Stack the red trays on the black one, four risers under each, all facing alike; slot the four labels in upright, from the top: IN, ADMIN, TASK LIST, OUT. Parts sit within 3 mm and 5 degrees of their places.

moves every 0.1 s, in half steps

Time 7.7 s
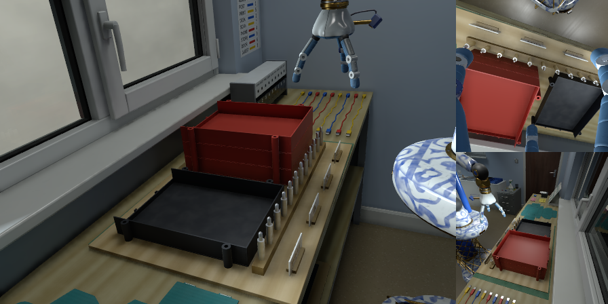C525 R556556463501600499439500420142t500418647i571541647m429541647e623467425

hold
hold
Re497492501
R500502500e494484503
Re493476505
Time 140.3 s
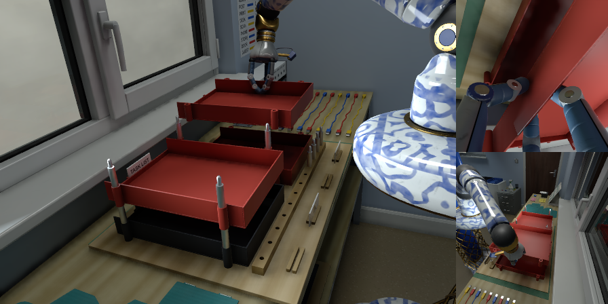C525 R519578532484593466461463416000t500488645i504501645m495502645e564495486

R501410498e502474485
R501426498e500482488
R499444497e503490495
R502460501e505496498
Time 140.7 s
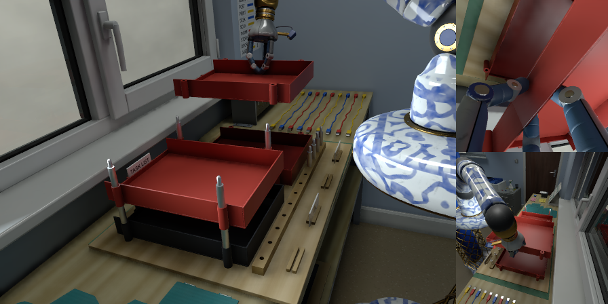C525 R519564532484593466461463416000t500488645i504501645m495502645e564489483

R500478500e503502502
Re502504504
hold
hold
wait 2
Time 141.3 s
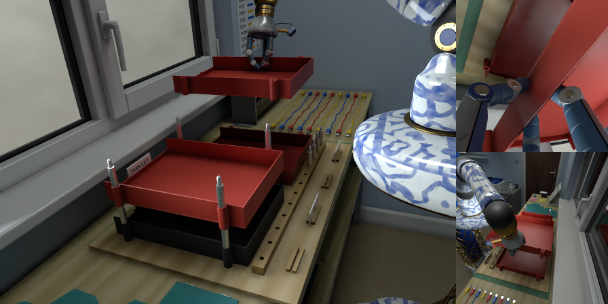C525 R518562532484593466461462416000t500488645i504501645m495502645e564488482

R503498499
hold
R501498498
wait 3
R493496480
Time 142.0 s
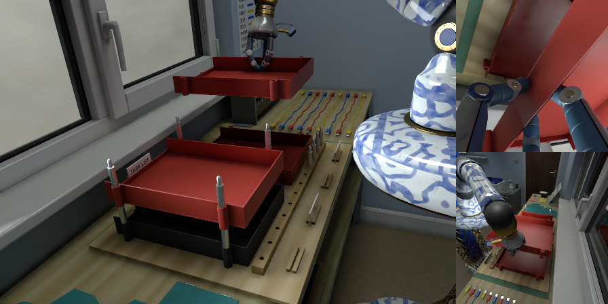C525 R518563532484593466461462416000t500488645i504501645m495502645e565488482

R484496459497500501500
R475496435
R466498421
R460498408496500500500
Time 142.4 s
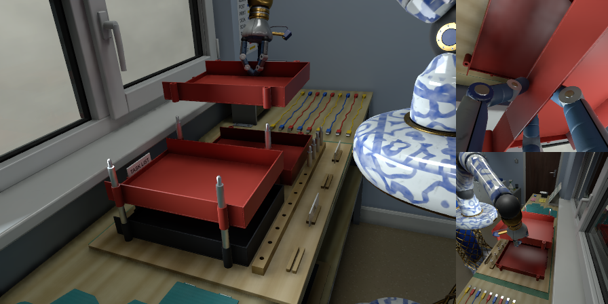C525 R512563517484593466461463416000t500488645i504501645m495502645e563480475

R458498400
R457496397
R457496397
R454496398495500502500
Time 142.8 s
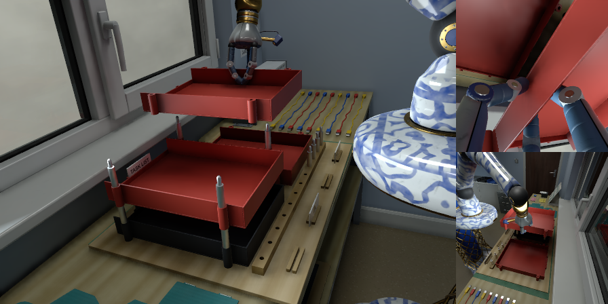C525 R503563495485593466461463416000t500488645i504501645m495502645e561470463

R454496398
R456496399
R457496397
R456496399
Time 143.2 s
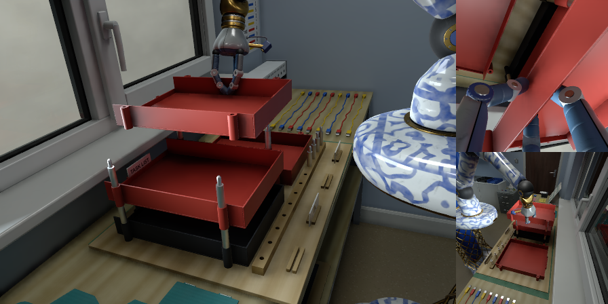C525 R493563473485593465461462416000t500488645i504501645m495502645e559465453

R460498408
R468508427
R478518449
R490528474e484510491
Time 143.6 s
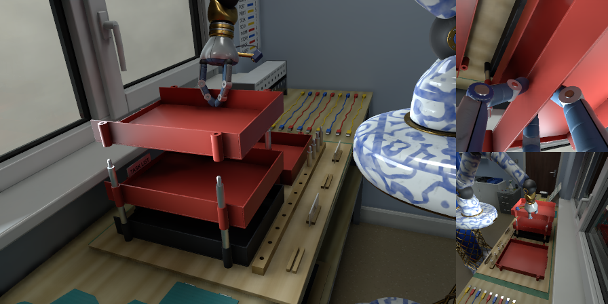C525 R487566459485593465461462416000t500488645i504501645m495502645e557464447

R496530491e485512498
R500518500496500502500e493508505
Re501502507
R502498501
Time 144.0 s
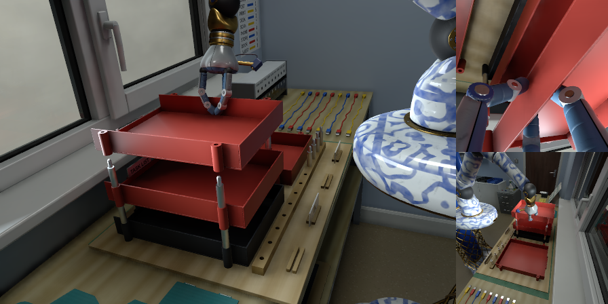C525 R486570458485592465461462416000t500488645i504501645m495502645e554466447

hold
hold
R500500500
R500504500
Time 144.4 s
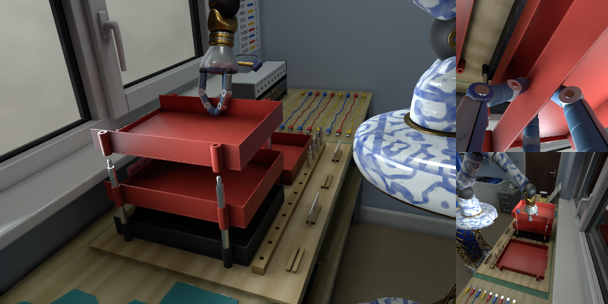C525 R486570458485592465461462416000t500488645i504501645m495502645e554466447

R499506502
R500506500
R500506500
R500506500
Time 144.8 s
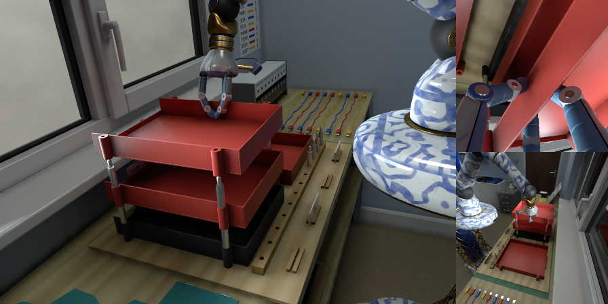C525 R486572458485592465461462416000t500488645i504501645m495502645e553467448

R502508501
R502508501
R502508501
R500508500
